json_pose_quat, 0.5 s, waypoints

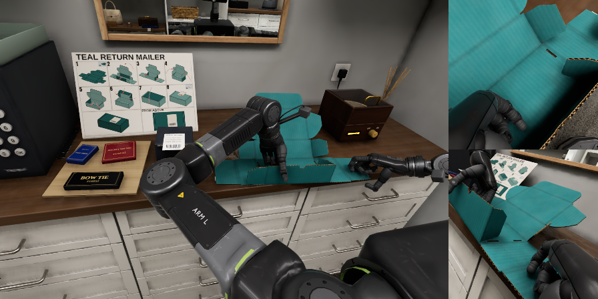R 431 -220 -6, 15 49 -86, 76 50 42, 31, tips 16 15 108, 16 79 109, 6 44 74, -10 40 66, -21 39 59. L 459 34 27, -56 -16 -82, -78 44 45, 42, tips 17 -2 124, 16 -74 125, 6 -44 73, -10 -41 65, -21 -39 58. Base. Camera -15 356 485, 79 -21 -58, -22 -97 6
{"right": {"position": [0.431, -0.220, -0.006], "rotation": [0.041, -0.429, -0.864, -0.262], "gripper": 0.031, "thumb": [0.016, 0.015, 0.108], "index": [0.016, 0.079, 0.109], "middle": [0.006, 0.044, 0.074], "ring": [-0.010, 0.040, 0.066], "little": [-0.021, 0.039, 0.059]}, "left": {"position": [0.459, 0.034, 0.027], "rotation": [0.289, 0.522, -0.798, -0.090], "gripper": 0.042, "thumb": [0.017, -0.002, 0.124], "index": [0.016, -0.074, 0.125], "middle": [0.006, -0.044, 0.073], "ring": [-0.010, -0.041, 0.065], "little": [-0.021, -0.039, 0.058]}, "base": [0.000, 0.000, 0.000]}

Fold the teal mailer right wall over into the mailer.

{"right": {"position": [0.456, -0.227, 0.023], "rotation": [0.049, -0.495, -0.817, -0.290], "gripper": 0.035, "thumb": [0.015, 0.013, 0.110], "index": [0.015, 0.081, 0.111], "ring": [-0.009, 0.040, 0.066], "little": [-0.020, 0.039, 0.060]}, "left": {"position": [0.457, 0.034, 0.019], "rotation": [0.294, 0.520, -0.796, -0.098], "gripper": 0.047, "thumb": [0.015, -0.005, 0.125], "index": [0.015, -0.090, 0.125], "ring": [-0.010, -0.041, 0.064]}, "base": [0.000, 0.000, 0.001]}
